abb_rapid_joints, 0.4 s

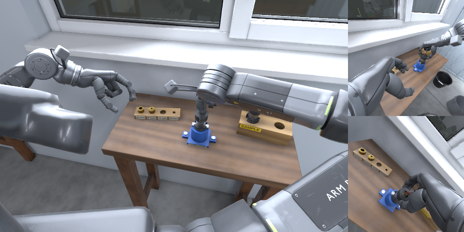R joints -31 115 51 126 -104 69 -112, 471 -282 123, 0 0 -100, 99 -12 0, 36, tips 15 22 124, 24 72 125, 7 73 125, -10 40 60, -21 39 55. L joints 98 32 -70 97 108 -57 36, 475 -45 187, -45 -52 -73, -76 65 0, 52, tips 15 -13 124, 24 -80 125, 7 -80 125, -10 -41 66, -22 -39 60. Torso joints 179. Camera 8 -175 586, 71 -3 -71, -7 -100 -2
T_ROB_R: MoveAbsJ [-30.7,115.2,51.1,125.6,-104.2,68.7,-112.0], vmax, fine, tool0;
T_ROB_R: g_MoveTo 36.0;
T_ROB_R: Set_thumb [15.0,21.7,124.2];
T_ROB_R: Set_index [23.7,72.3,125.2];
T_ROB_R: Set_middle [6.7,73.2,125.4];
T_ROB_R: Set_ring [-9.7,40.0,60.4];
T_ROB_R: Set_little [-21.2,39.5,54.8];
T_ROB_L: MoveAbsJ [97.5,32.4,-70.5,96.8,108.4,-56.8,35.7], vmax, fine, tool0;
T_ROB_L: g_MoveTo 51.6;
T_ROB_L: Set_thumb [15.1,-13.4,124.1];
T_ROB_L: Set_index [24.1,-80.1,125.1];
T_ROB_L: Set_middle [6.7,-79.8,125.1];
T_ROB_L: Set_ring [-10.1,-40.6,66.3];
T_ROB_L: Set_little [-21.7,-38.9,59.8];
Set_torso [178.5];

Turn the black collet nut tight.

T_ROB_R: MoveAbsJ [-34.4,134.0,51.7,119.4,-96.8,91.9,-60.5], vmax, fine, tool0;
T_ROB_R: g_MoveTo 21.0;
T_ROB_R: Set_thumb [16.0,30.7,122.2];
T_ROB_R: Set_index [22.8,67.2,124.3];
T_ROB_R: Set_middle [5.7,67.3,123.3];
T_ROB_R: Set_ring [-9.7,40.5,57.8];
T_ROB_R: Set_little [-21.2,40.9,52.1];
T_ROB_L: MoveAbsJ [97.5,32.4,-70.5,96.9,108.4,-56.8,35.8], vmax, fine, tool0;
T_ROB_L: g_MoveTo 51.4;
T_ROB_L: Set_thumb [15.0,-13.9,124.0];
T_ROB_L: Set_index [24.1,-80.2,125.1];
T_ROB_L: Set_ring [-10.2,-40.7,66.4];
T_ROB_L: Set_little [-21.4,-38.9,59.8];
